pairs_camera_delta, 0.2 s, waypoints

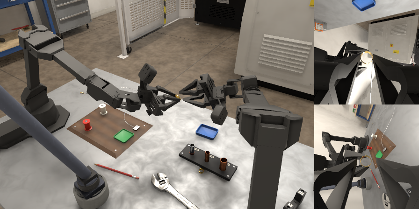R 91 -27 850, -89 12 45, 43 55 71, 37. L 62 -23 852, 90 -4 43, -38 -54 75, 23. Camera 679, -5 -81 -58

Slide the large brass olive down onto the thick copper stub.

R: position x=-13 y=+5 z=+0 rotation rx=-0.1 ry=+0.6 rz=+0.8 grip=-1 | L: position x=+0 y=+0 z=+0 rotation rx=-0.1 ry=-0.4 rz=-0.3 grip=-4
